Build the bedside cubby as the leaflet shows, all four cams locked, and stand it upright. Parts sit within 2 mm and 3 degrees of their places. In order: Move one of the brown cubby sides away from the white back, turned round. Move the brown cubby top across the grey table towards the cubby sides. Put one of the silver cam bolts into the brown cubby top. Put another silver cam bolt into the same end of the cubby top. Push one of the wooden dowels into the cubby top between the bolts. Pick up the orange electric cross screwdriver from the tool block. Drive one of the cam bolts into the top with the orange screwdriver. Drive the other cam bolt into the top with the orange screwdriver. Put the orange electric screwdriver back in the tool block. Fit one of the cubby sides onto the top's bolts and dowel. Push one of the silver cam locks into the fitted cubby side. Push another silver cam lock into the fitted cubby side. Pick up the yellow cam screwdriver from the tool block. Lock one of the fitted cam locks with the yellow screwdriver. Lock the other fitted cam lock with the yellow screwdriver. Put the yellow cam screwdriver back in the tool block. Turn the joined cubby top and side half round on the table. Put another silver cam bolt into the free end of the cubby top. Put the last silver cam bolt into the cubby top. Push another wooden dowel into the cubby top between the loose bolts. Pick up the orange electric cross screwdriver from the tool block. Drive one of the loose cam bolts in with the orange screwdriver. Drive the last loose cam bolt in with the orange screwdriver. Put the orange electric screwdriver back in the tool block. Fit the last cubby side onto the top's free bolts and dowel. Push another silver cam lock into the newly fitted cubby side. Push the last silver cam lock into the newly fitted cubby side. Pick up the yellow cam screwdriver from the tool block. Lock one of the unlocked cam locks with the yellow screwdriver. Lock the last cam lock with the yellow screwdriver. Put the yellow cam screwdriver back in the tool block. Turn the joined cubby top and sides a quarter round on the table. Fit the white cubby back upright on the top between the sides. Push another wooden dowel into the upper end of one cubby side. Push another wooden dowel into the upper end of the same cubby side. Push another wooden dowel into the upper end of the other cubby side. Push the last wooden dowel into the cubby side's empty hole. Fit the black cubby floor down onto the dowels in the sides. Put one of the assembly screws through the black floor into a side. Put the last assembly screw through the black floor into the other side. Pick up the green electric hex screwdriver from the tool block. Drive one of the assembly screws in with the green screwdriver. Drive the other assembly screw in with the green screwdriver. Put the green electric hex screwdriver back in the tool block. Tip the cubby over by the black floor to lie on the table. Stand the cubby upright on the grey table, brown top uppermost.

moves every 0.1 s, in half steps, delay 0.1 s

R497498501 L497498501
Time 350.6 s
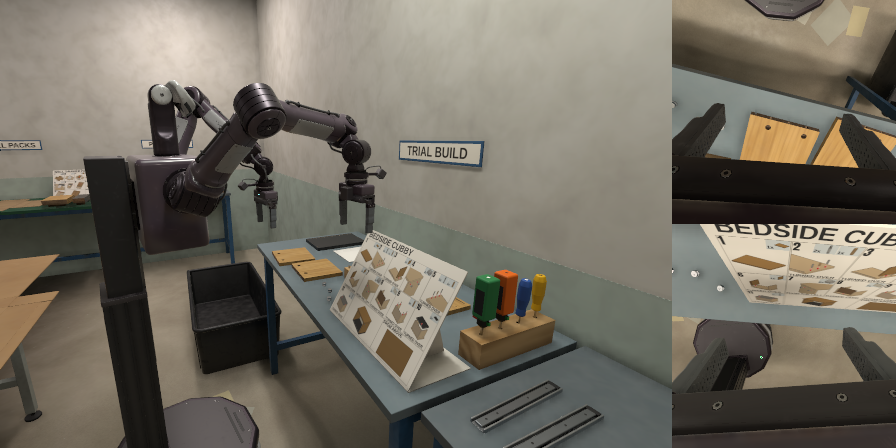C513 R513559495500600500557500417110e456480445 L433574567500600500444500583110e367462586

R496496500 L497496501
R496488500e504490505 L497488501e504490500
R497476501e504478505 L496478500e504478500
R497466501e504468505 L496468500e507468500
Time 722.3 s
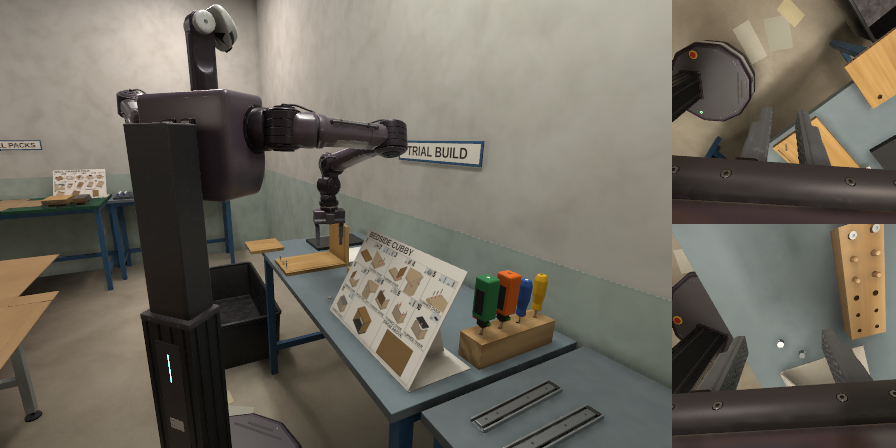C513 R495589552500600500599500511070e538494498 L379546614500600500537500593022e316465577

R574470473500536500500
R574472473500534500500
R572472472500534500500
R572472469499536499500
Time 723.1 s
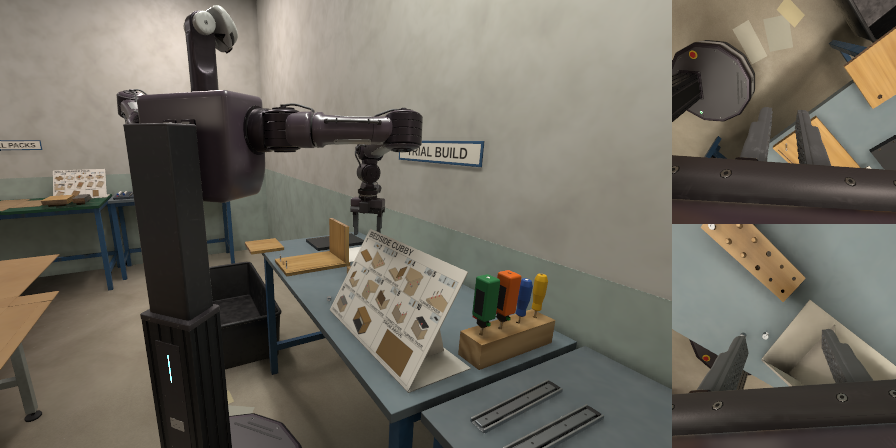C513 R529577539500600500591500458070e539490468 L379546614500600500537500593022e316466577

R571490426500522500500
R569494422500518500500
R568496421499516499500
R565498421499516499500
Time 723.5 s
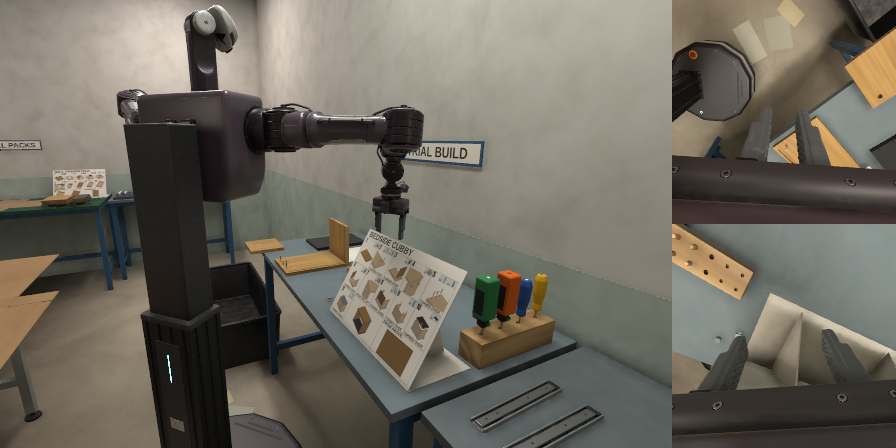C513 R545575523499600500581501442070e535490452 L379546613500600500537500593022e316466577

R565498421500518500500
R563496420500518500500
R563496420500516497500e482480470 Le501500501
R565496421500516497500e485470478
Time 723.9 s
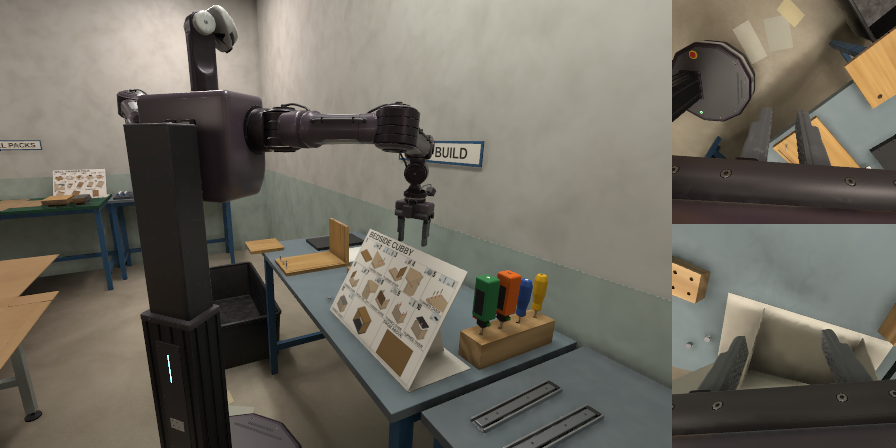C513 R560575506499600500573501432070e530490441 L379546613500600500537500593022e316466577

R563496420500516500500e490468488
R565496421500516500500e496466499
R565496421499516499500e499466504
R566496422500516497500
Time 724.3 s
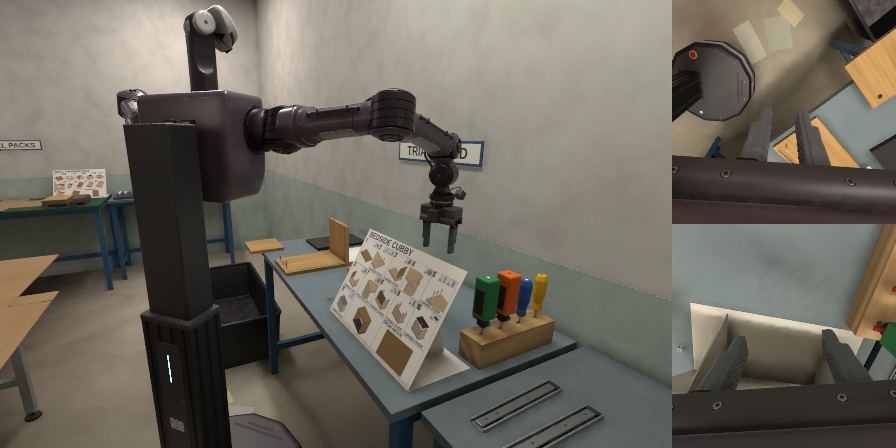C513 R575574488499600500564500423070e527482438 L379546613500600500537500593022e316466577

R565496421501516499500
R565496421500518500500
R563496420499518499500
R564496423499516499500
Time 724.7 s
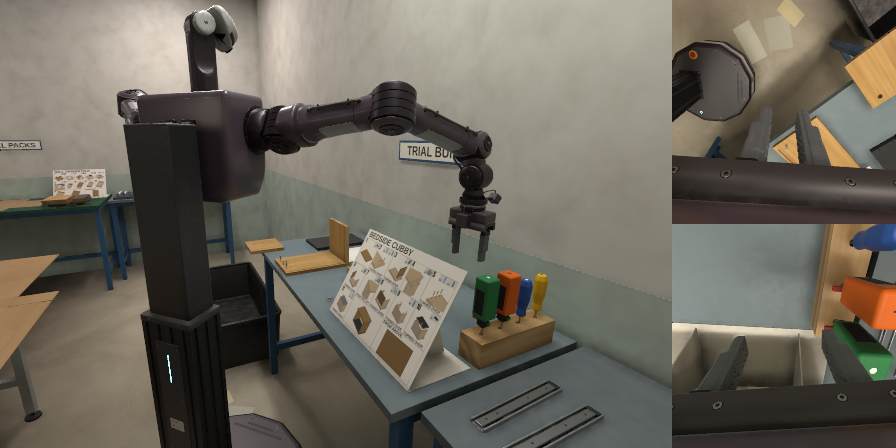C513 R590574471500600500554500416070e528480439 L379546613500600500537500593022e316466577

R562496424500516500500
R551496439500514500500
R534496455499510499500
R515498475
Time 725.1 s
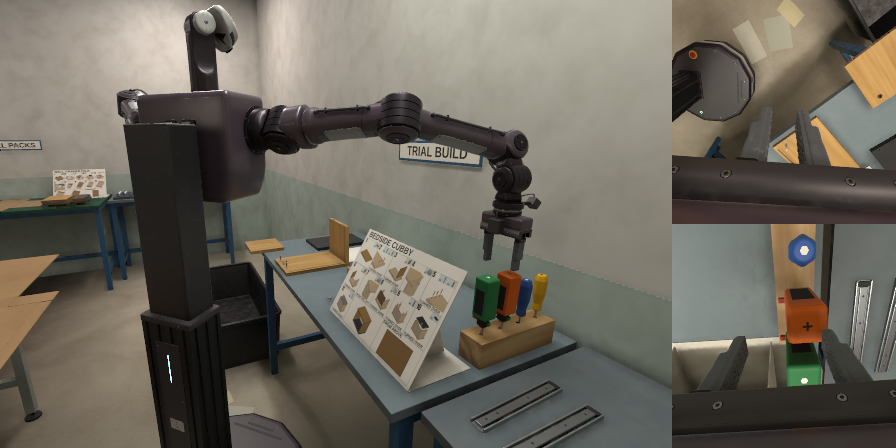C513 R604573455499600500543501410070e533485448 L379546613500600500537500593022e316466577

hold
R497496497
hold
hold
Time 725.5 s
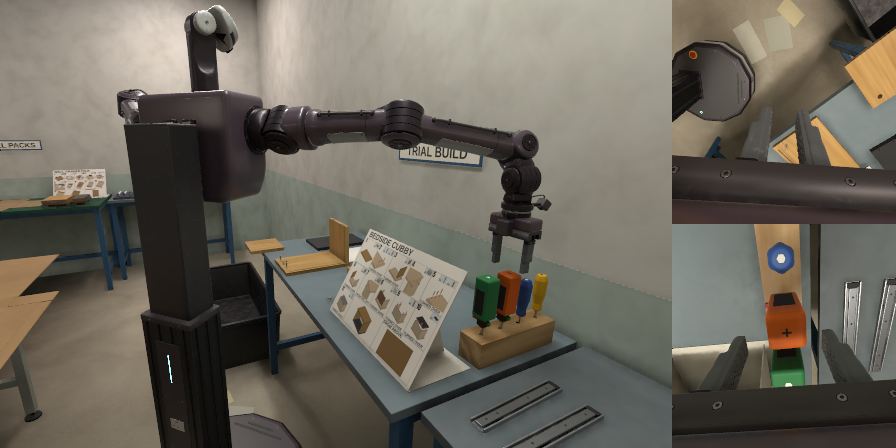C513 R607573452500600500542500409070e534487451 L379546613500600500537500593022e316466577

hold
hold
R493498499
R490498499
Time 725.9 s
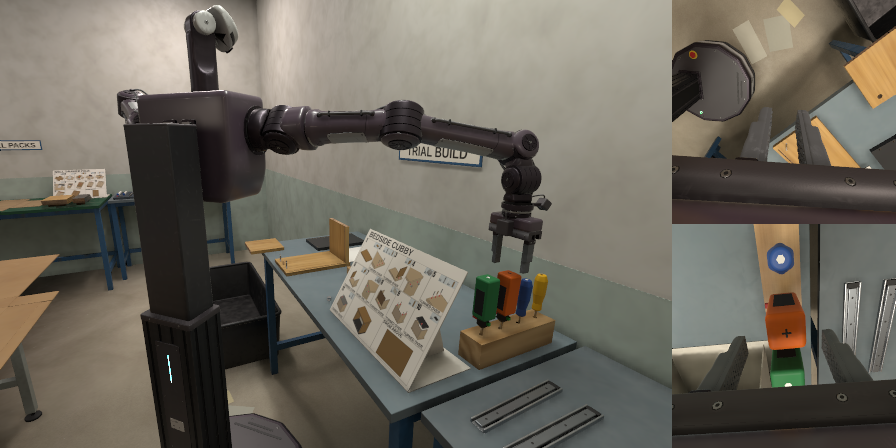C513 R607573452500600500542500409070e535488451 L379546613500600500537500593022e316466577

hold
hold
hold
R500508497501500501500
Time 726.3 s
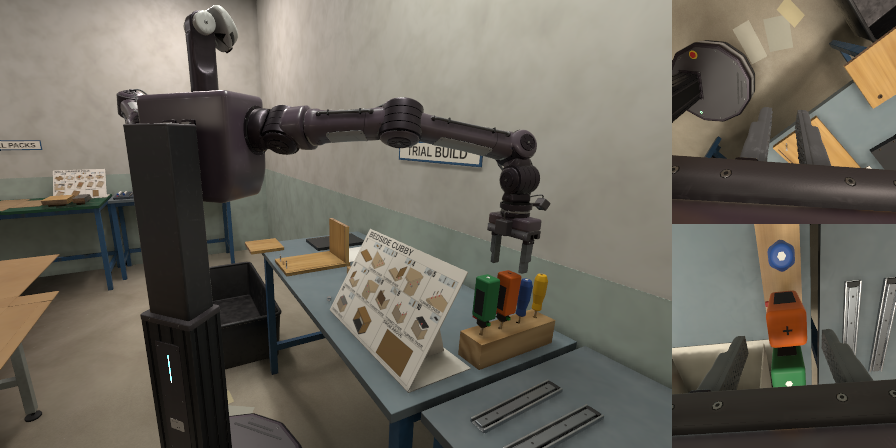C513 R606573452500600499542500409070e534486450 L379546613500600500537500593022e316466577

R501520496504502504500
R501534496
R500546497501500501500
R499550499e505528524
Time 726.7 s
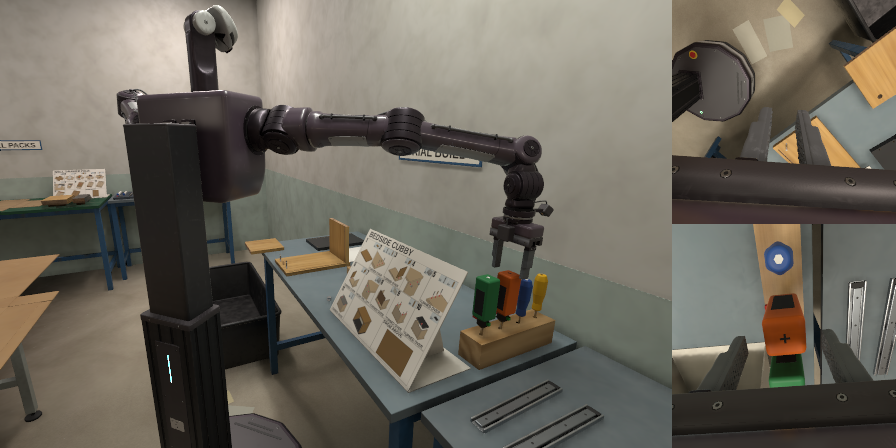C513 R607578452498600502541502409070e536492456 L379546613500600500537500593022e316466577

R496548499e502520513
R493548499e500518508
R492548500e500524511
R494538500e502524513
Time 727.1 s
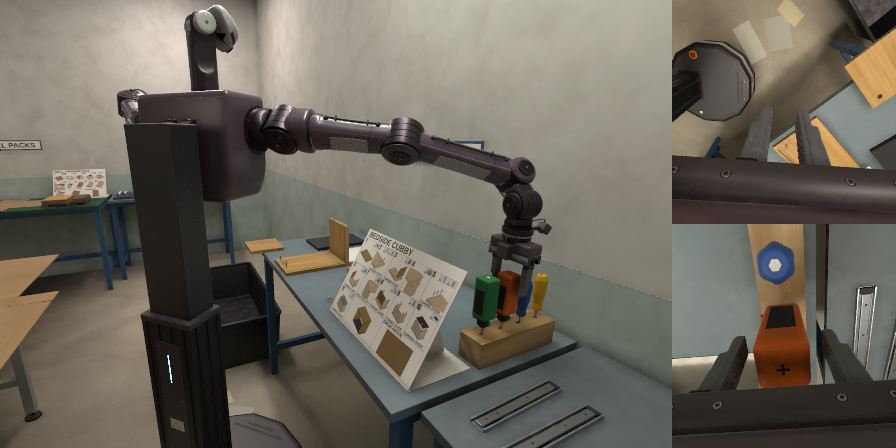C513 R607589452497600502541503409070e537497460 L379546613500600500537500593022e316466577

R497526500
R496512499
hold
hold
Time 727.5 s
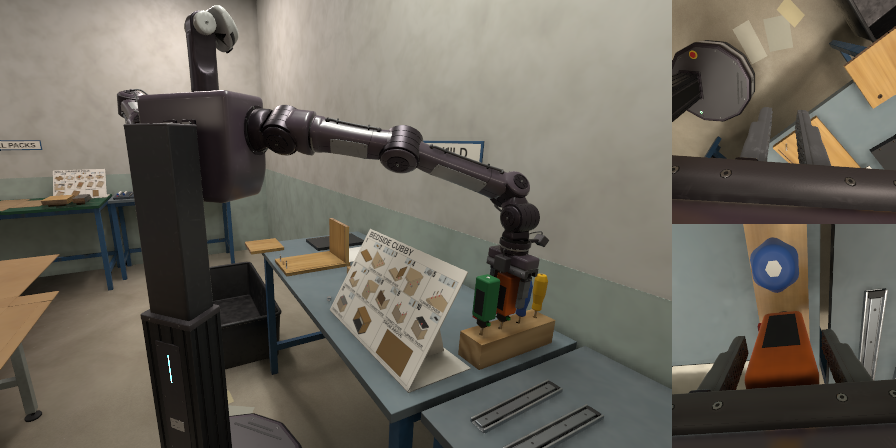C513 R607596452497600502541503409070e537501462 L379546613500600500537500593022e316466577

R496496499500500500460
R496498499500500500460
R496498502500500500460
R496498499500500500460
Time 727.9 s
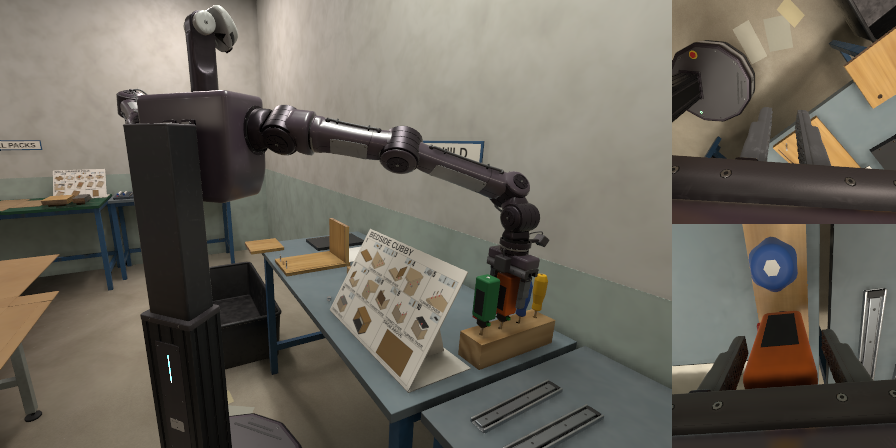C513 R607596452497600502541503409066e537502462 L379546613500600500537500593022e316466577

R496498499501500499460
R496498499501500499490
R496498499500500500490
R496498499500500500490
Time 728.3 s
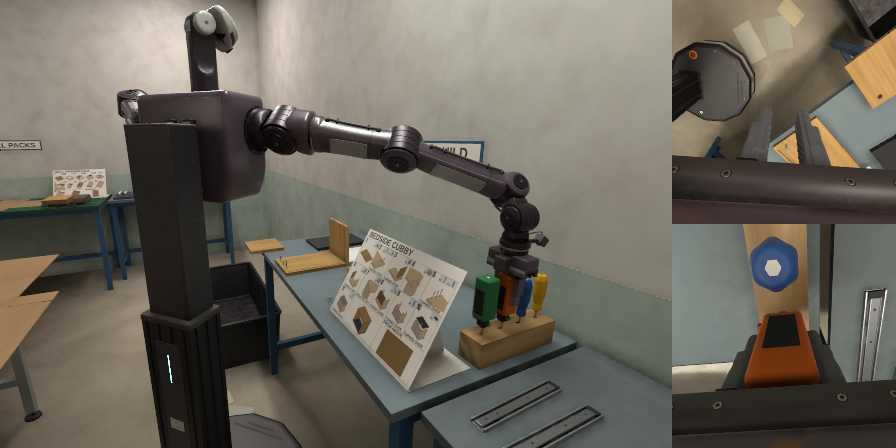C513 R607596452497600502541503409042e537502463 L379546613500600500537500593022e316466577

hold
hold
hold
hold
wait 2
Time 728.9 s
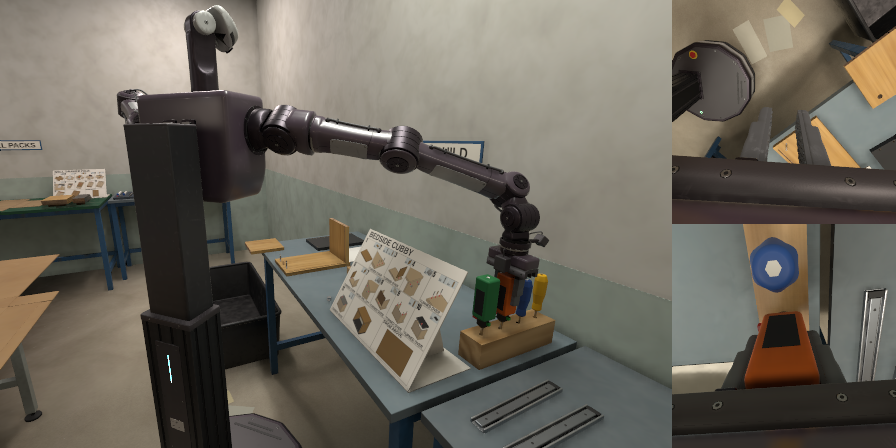C513 R607596452497600502541503409042e537501462 L379546613500600500537500593022e316466577

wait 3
R494484497
R494468497
R496450496
R496438496
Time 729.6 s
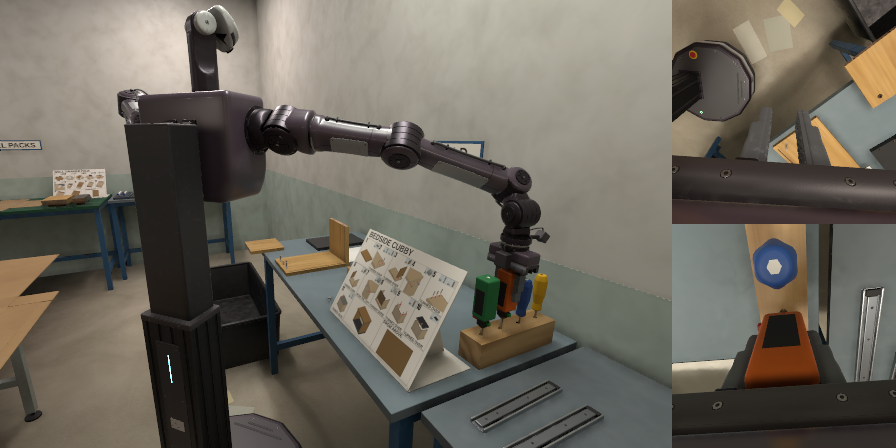C513 R607592452497600502541503409042e537499460 L379546613500600500537500593022e316466577

R497432497
R496434496
R494448497
R494462500
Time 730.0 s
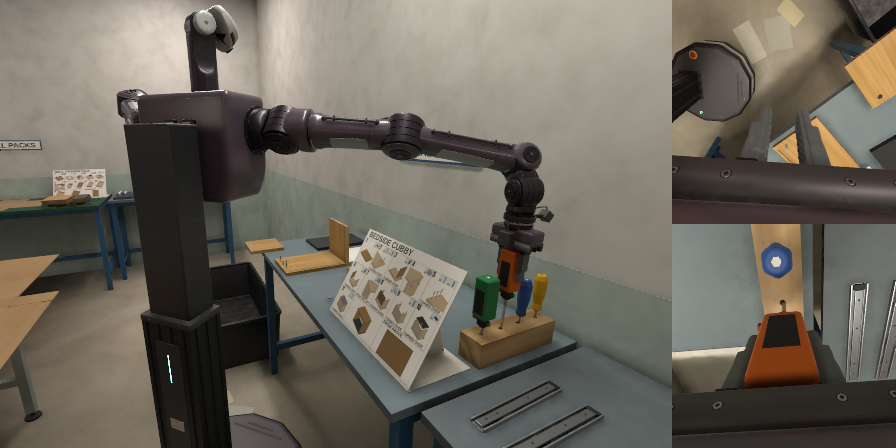C513 R607579451498600502541502409042e537494458 L379546613500600500537500593022e316466576

R494480500
R494492500
hold
hold
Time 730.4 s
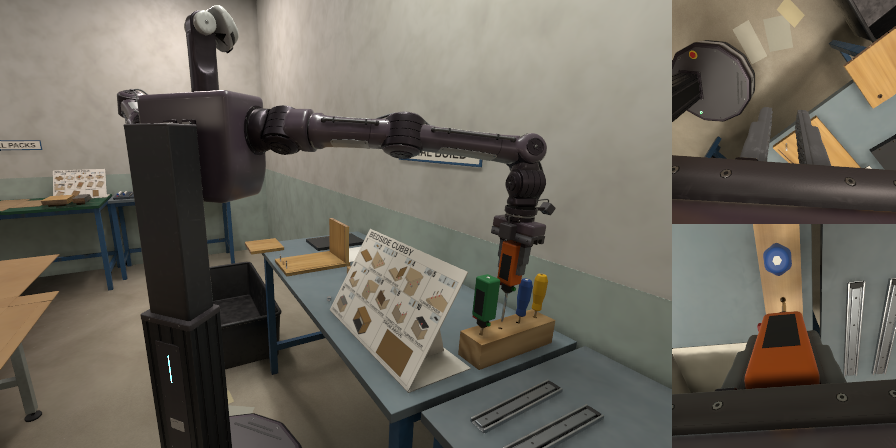C513 R607575451497600502541503409042e537493459 L379546613500600500537500593022e316466577

hold
hold
R493496499
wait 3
B501508506
R493496499 B503521516
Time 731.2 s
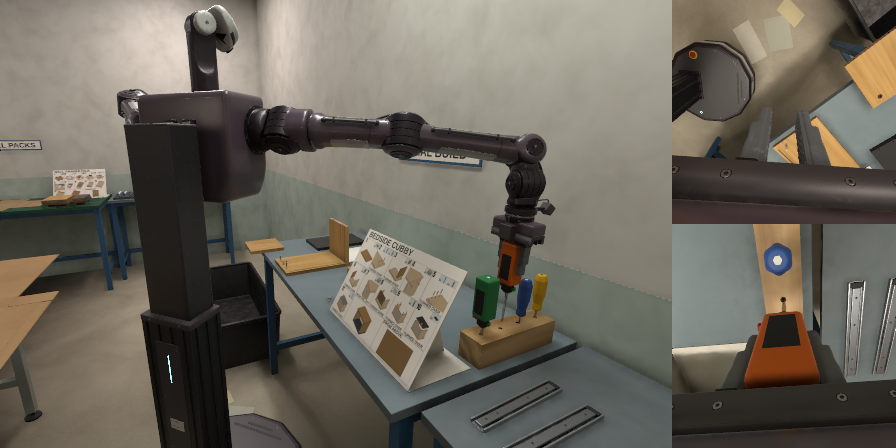C513 R607576451497600502541503409042e537493459 L379546613500600500537500593022e316466577

B504535527
B505546536
B506554543
B506558545
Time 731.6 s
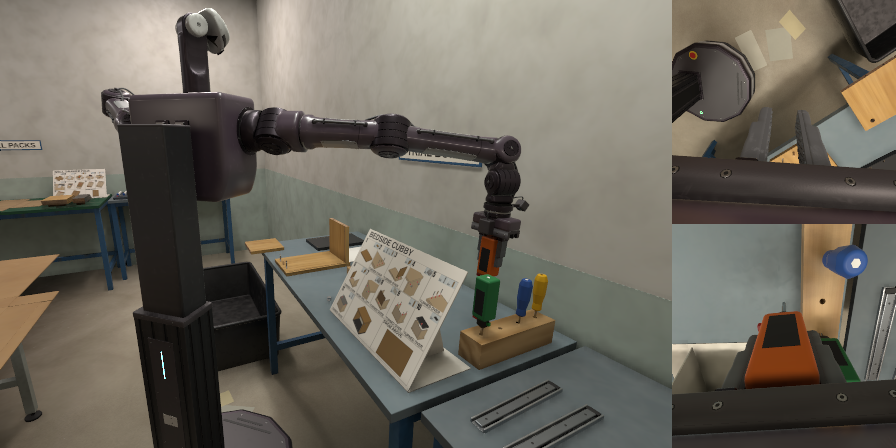C513 R599576473497600502548503412042e526492473 L358545617499600500529500596022e297466575

B506558544
B506553541
B505543535
B503531526
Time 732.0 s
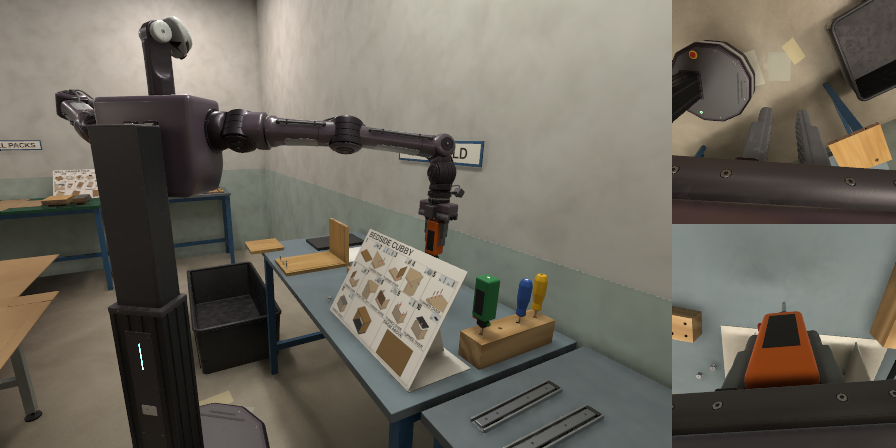C513 R573575510497600501559502419042e504493502 L316546621500600500516500599022e263466571

B502518515
hold
hold
hold
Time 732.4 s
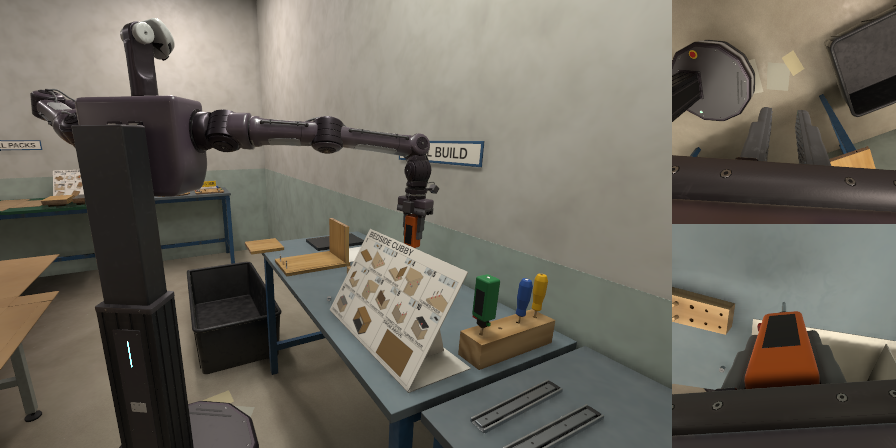C513 R562575523498600501563502423042e494493512 L300546620500600500511500599022e250466568

hold
hold
hold
hold
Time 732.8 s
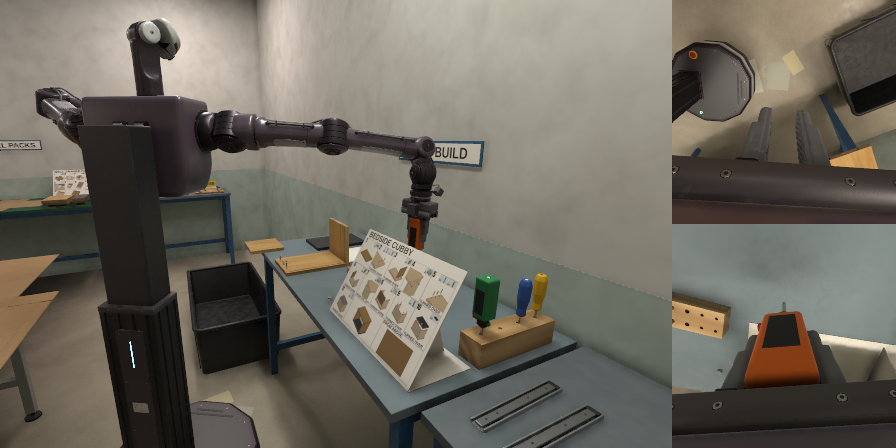C513 R565576523497600501563503423042e495492511 L302545620499600500511500599022e251466568

hold
hold
hold
R496488498
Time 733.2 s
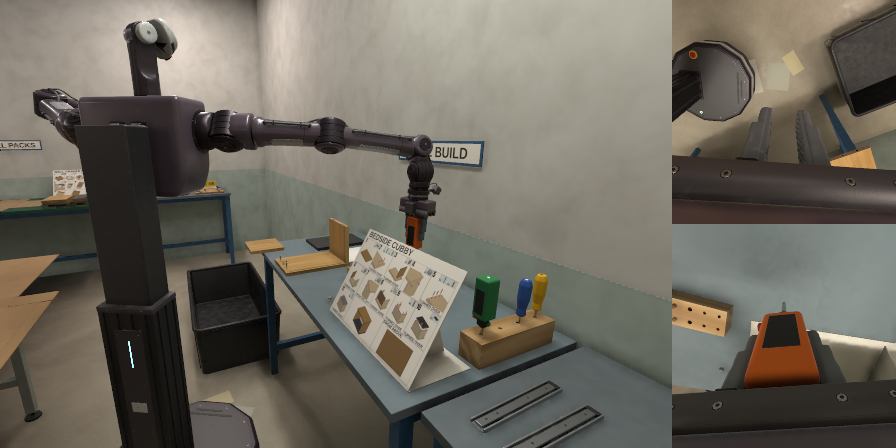C513 R564576523497600501563503423042e494493511 L302545620500600500511500599022e251466568

R493480500
R490478499
R488480496
R491482494
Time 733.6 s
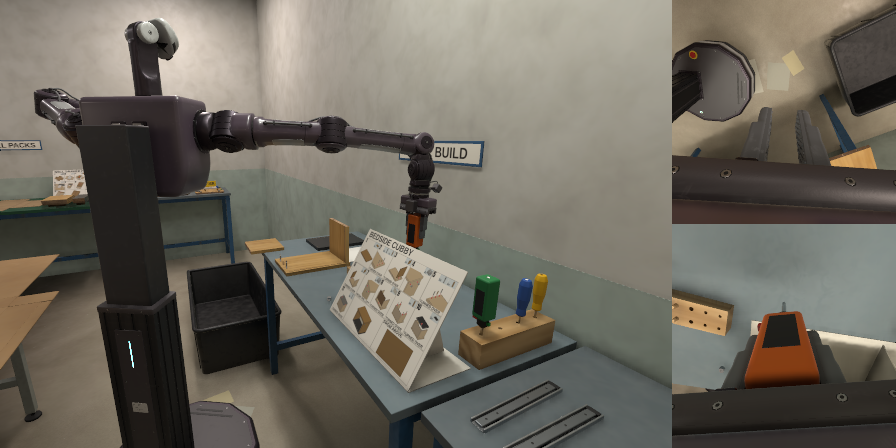C513 R564573523497600501563503423042e495492510 L302546620500600500511500599022e251466568

R494478499502498499500e499490491
R488470510502494499500e496454474 Le505496504
R474466514500490500500e493438462
R462454522498488501500e489428460
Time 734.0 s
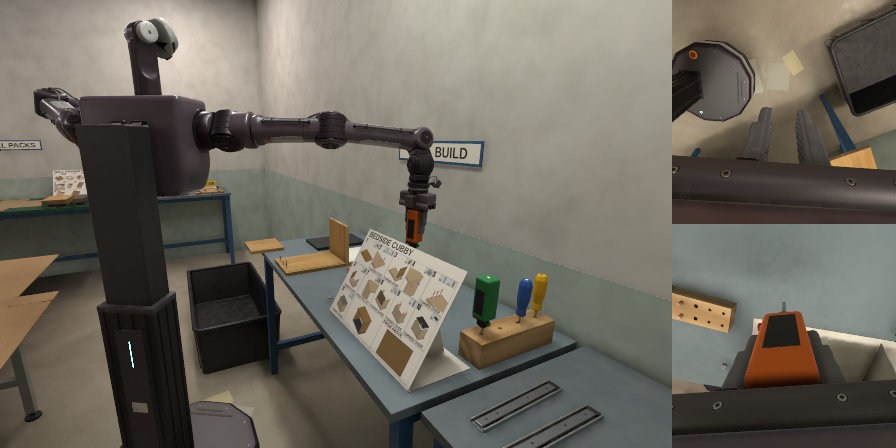C513 R563570523497600502564503423042e494485503 L302546620499600500511500599022e251465568

R456450523500486500500e487430468
R444468528502482499500e486450466
R426484540502474499500e482452464
R412494548500468500500e481456470
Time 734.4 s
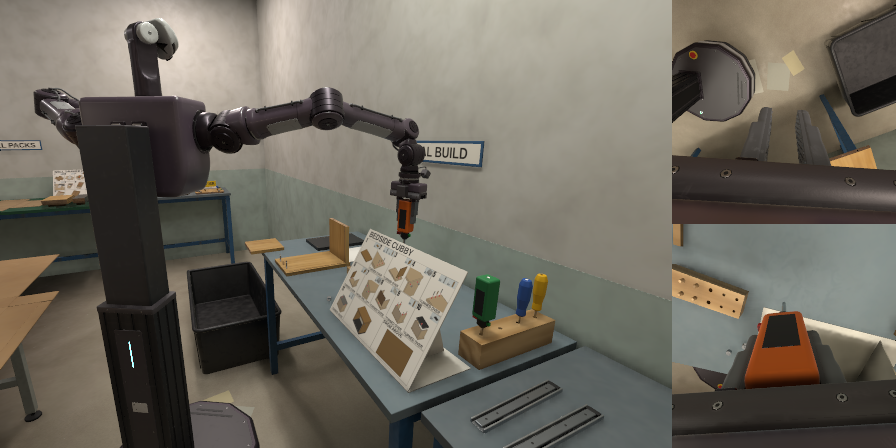C513 R555562529497600501572503431042e491474497 L302546620500600500511500599022e251466568

R409498550500466500500e485472476
R410496552501466502500
R410496552501466502500
R412496551502468499500
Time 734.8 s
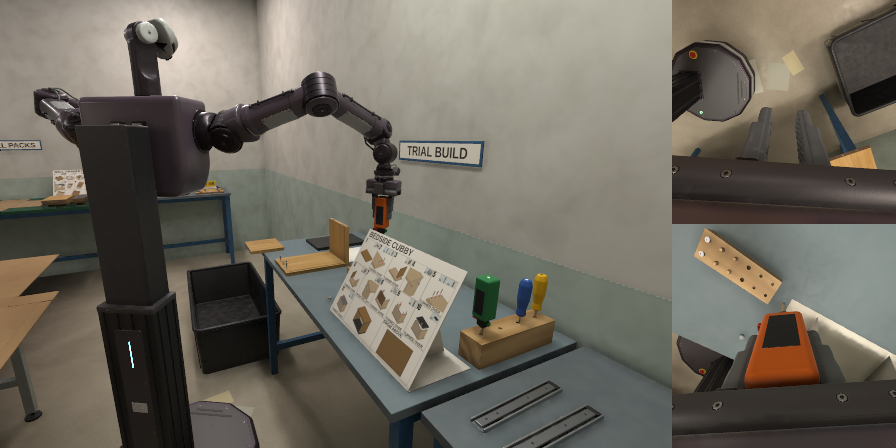C513 R536562540498600500587502451042e487466490 L302546620500600500511500599022e251465568

R412496551502468499500
R412496551500466500500
R412496551500466500500
R412496551500468500500
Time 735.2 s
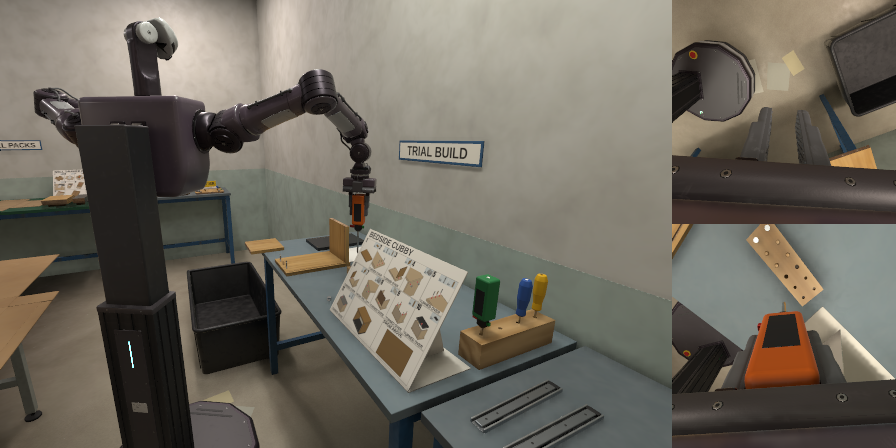C513 R517562552498600500597502474042e487466489 L302546620500600500511500599022e251465568

R412496551500468500500e512508526
R413498550500468500500e512500537
R412498551501468502500e512500545
R412496551503468501500e510502553 L496500498
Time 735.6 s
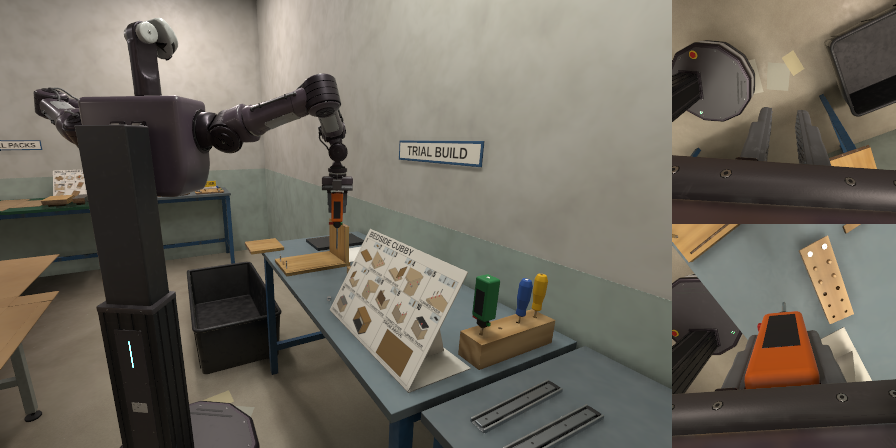C513 R498562564499600499600501499042e489467495 L302545620500600500511500599022e251465568

R412496551502466499500e513512558
R420496546500470500500e516530556
R432496538500474500500e513528551
R440494536503478501500e499492555
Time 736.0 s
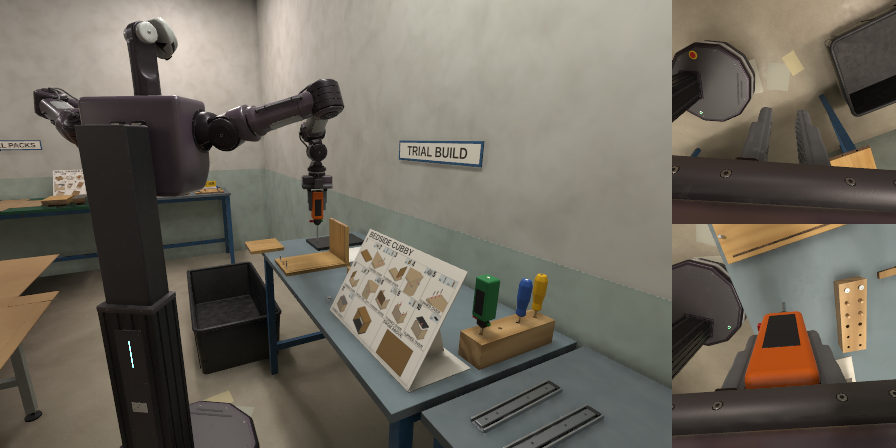C513 R479562575499600499597501523042e492469506 L302546620500600500511500599022e251465568

R433494540503476501500e484448572
R422494545502470499500e471434589
R413498550502466499500
R411504554501468502500
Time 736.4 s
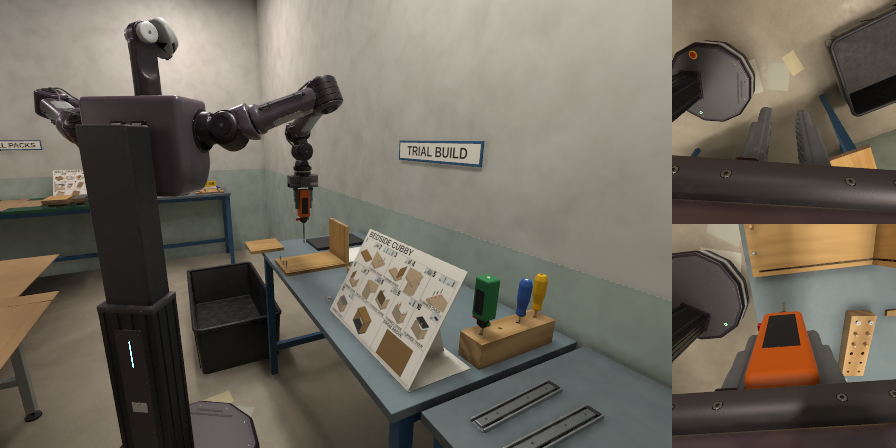C513 R462562586500600500589500545042e487459526 L302546620499600500511500599022e251465568

R423526546501472502500
R439556534500478500500
R465564520502486499500
R488554507503494501500
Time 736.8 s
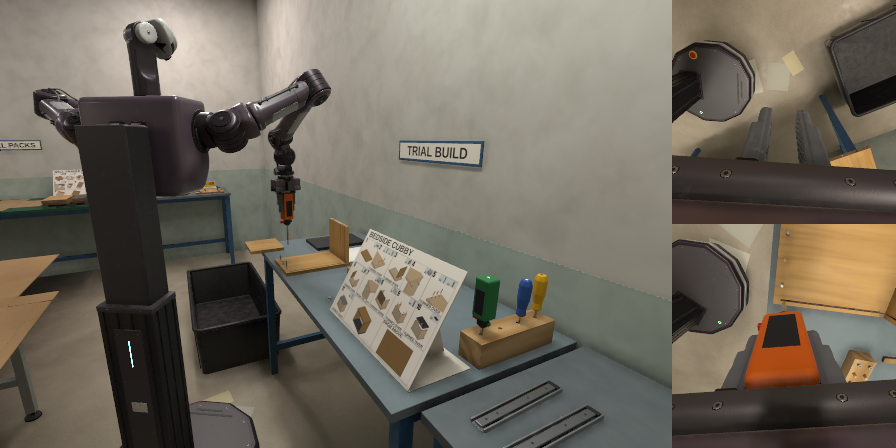C513 R448569594500600499580501560042e480456542 L301546620500600500511500599022e251465568

R500540500
R505530497
R503518498
hold
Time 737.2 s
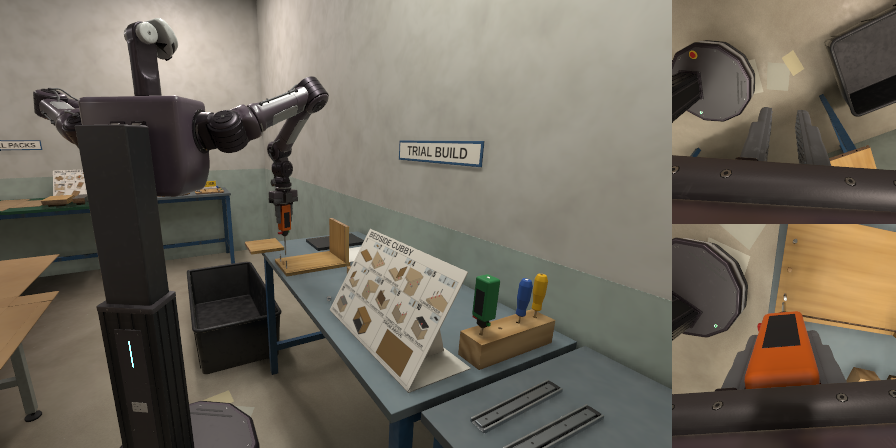C513 R446580595500600500578500562042e479460549 L302546620500600500511500599022e251465568

hold
R499496498
hold
hold
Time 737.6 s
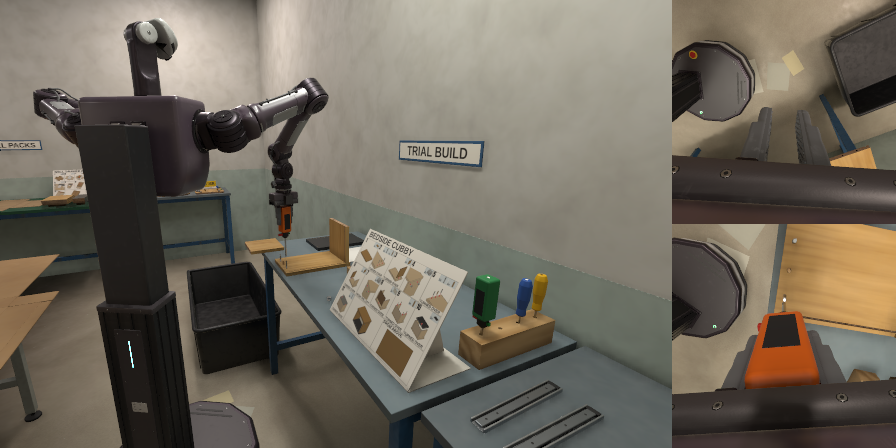C513 R446581596500600500578500562042e479461549 L301546620500600500511500599022e251465568

R501496497
R503496498
R504496500
hold
hold
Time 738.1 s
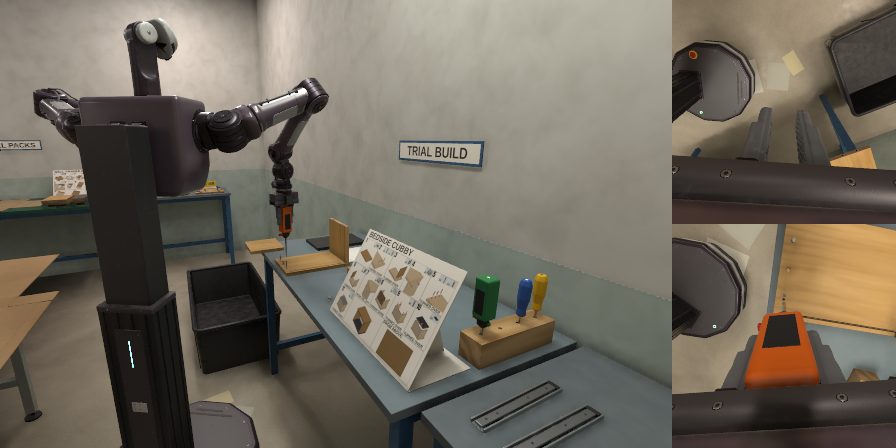C513 R447581596500600500578500562042e479461549 L301546620500600500511500599022e251465568

hold
R498506497
R496514498
R497516499
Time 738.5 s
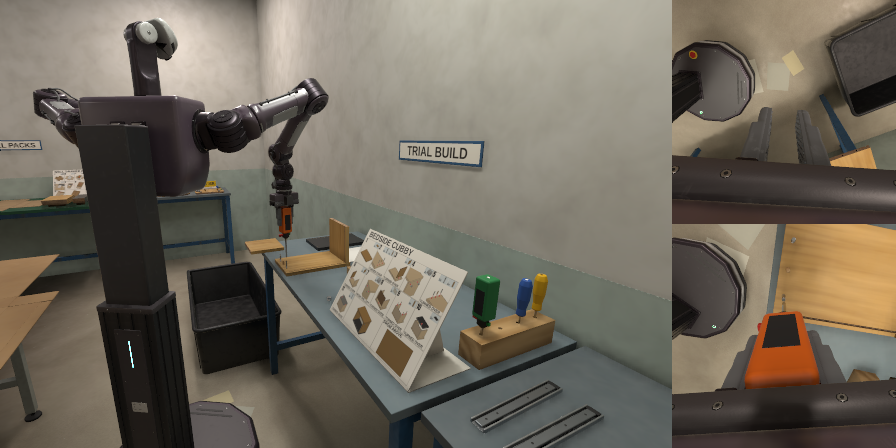C513 R447582596500600500578500562042e479461549 L301546620500600500511500599022e251465568

R499512498
R501510497
R500508496
R500508496
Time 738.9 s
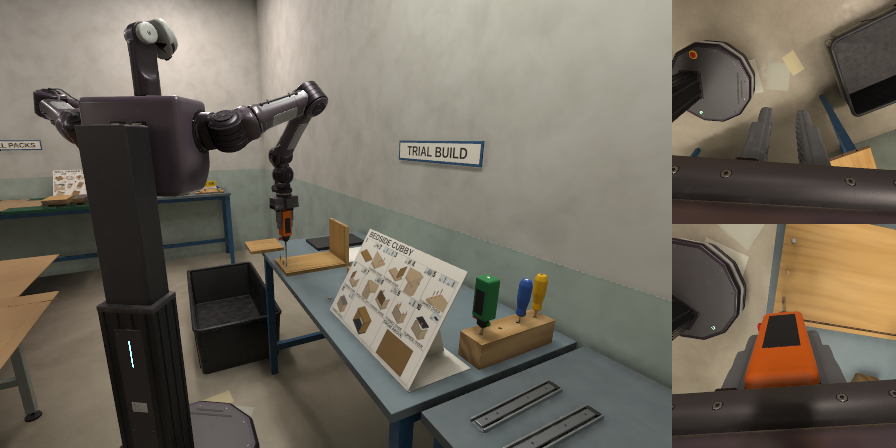C513 R446585596500600500578500562042e478463552 L301546620500600500511500599022e251465568

R501512497
R502512499
R502512496
R502514496
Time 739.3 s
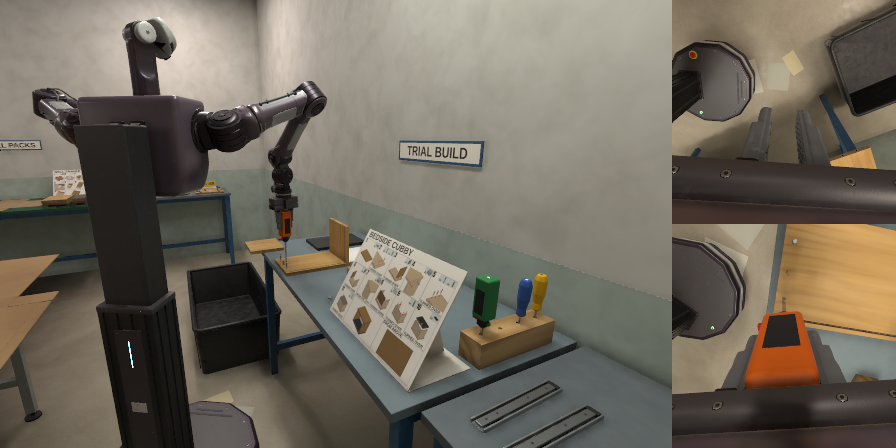C513 R446585596500600500578500563042e478463552 L301546620500600500511500599022e251465568

hold
hold
R502514496500502500500
hold
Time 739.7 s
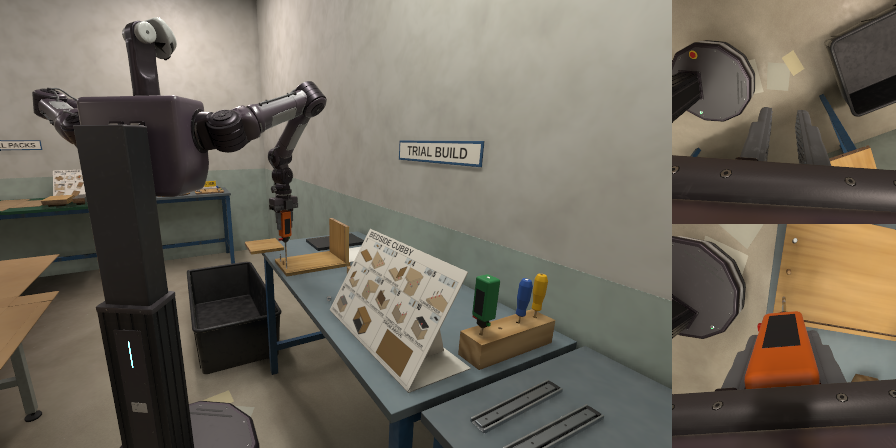C513 R446586596500600500578500563042e478463553 L301546620500600500511500599022e251465568

hold
R504512495
R504512495
hold
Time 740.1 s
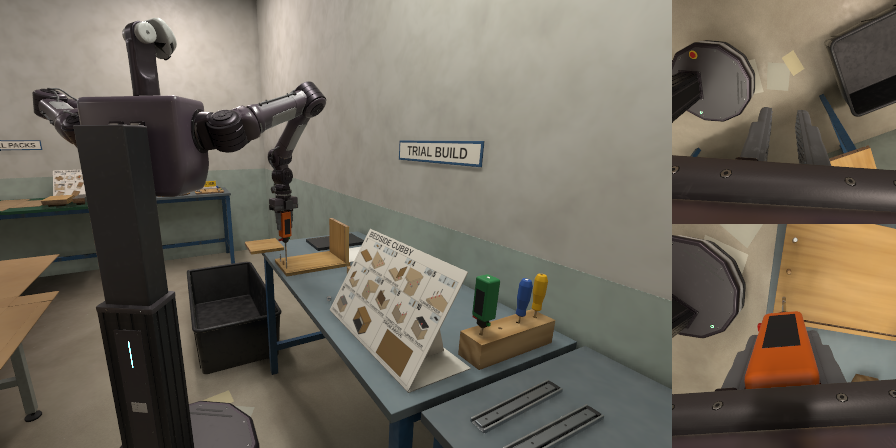C513 R446586596500600499578500563042e477464553 L301546620500600500511500599022e251465568

R502512496
R502512496
R502512496
hold
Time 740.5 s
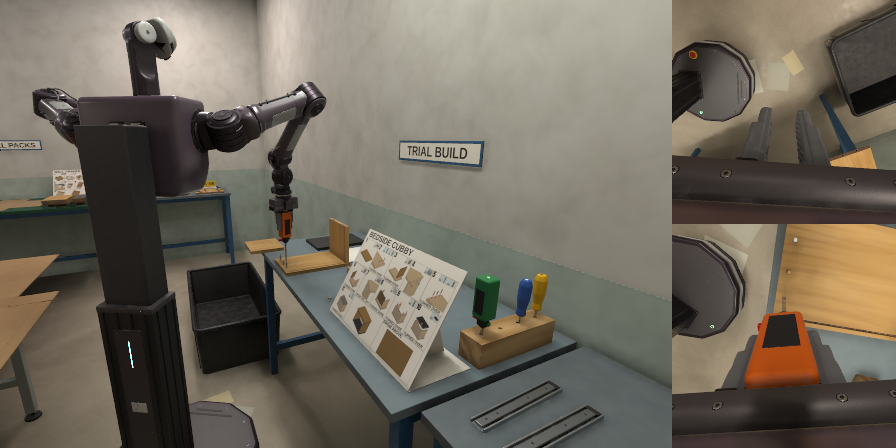C513 R446586596501600499578500563042e477464553 L301546620500600500511500599022e251465568

R502512496
hold
R502514496
hold
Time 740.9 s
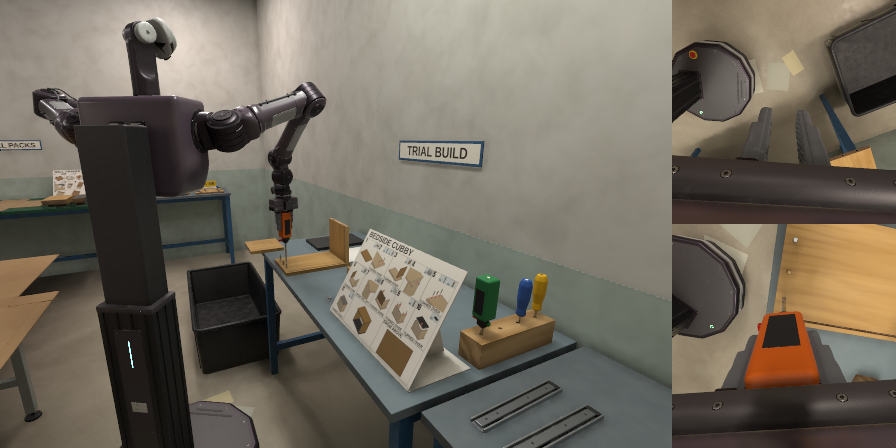C513 R446587596501600499578500563042e477464554 L301546620500600500511500599022e251465568

hold
hold
R504514495
hold
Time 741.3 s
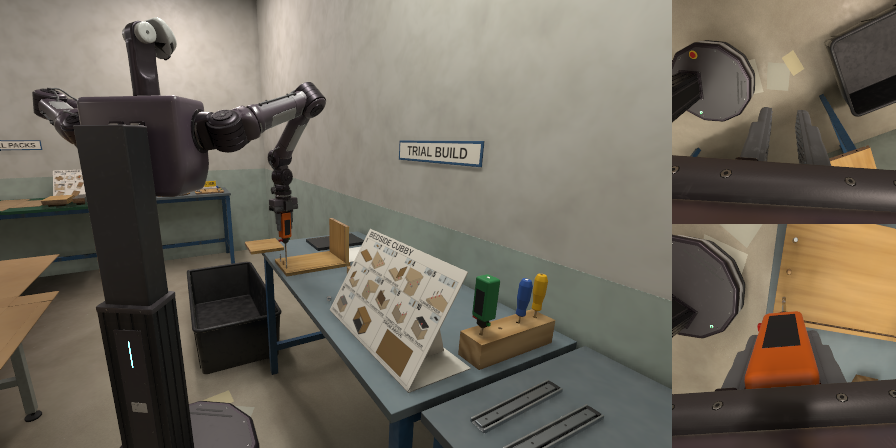C513 R446587596501600499577500563042e477464554 L301546620500600500511500599022e251465568

hold
R502514496
hold
R502514496
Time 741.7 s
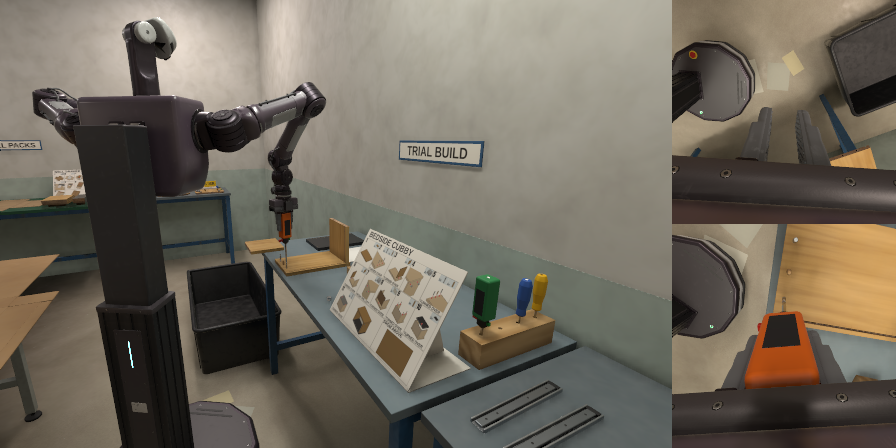C513 R446587596501600499577500563042e477464554 L301546620500600500511500599022e251465568

hold
R504516495
hold
hold
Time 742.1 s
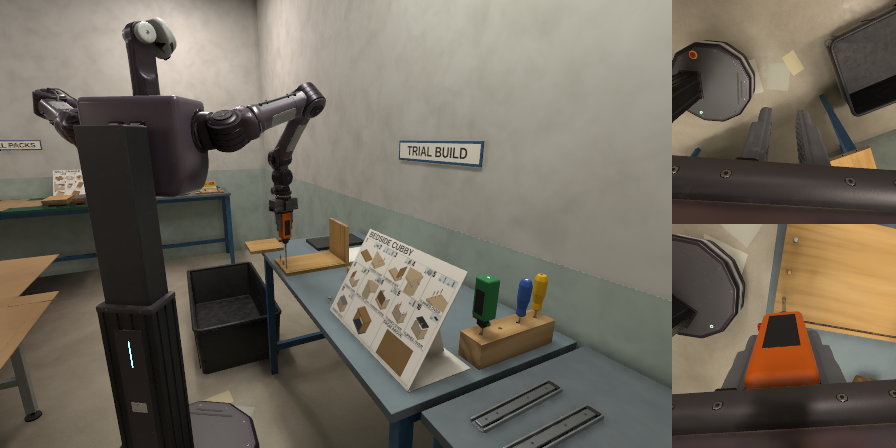C513 R446587596501600499577500563042e477464554 L301546620500600500511500599022e251465568

hold
R502516496
hold
R504516495
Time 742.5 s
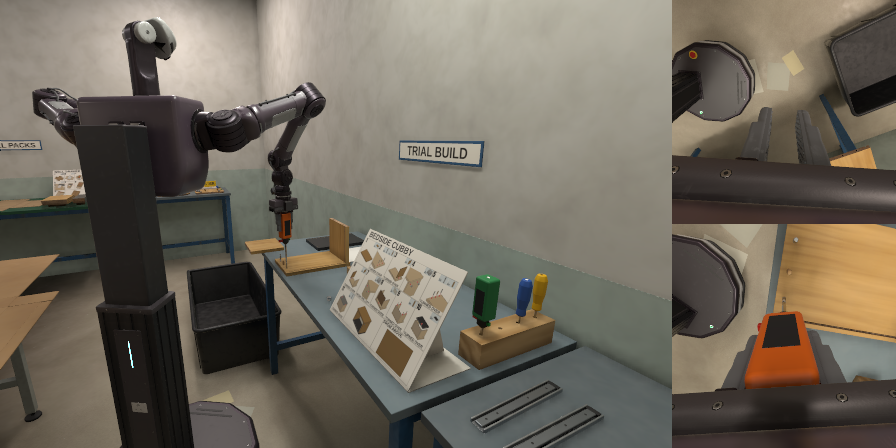C513 R446587596501600499577500563042e477464554 L301546620500600500511500599022e251465568

hold
R504518495
hold
hold
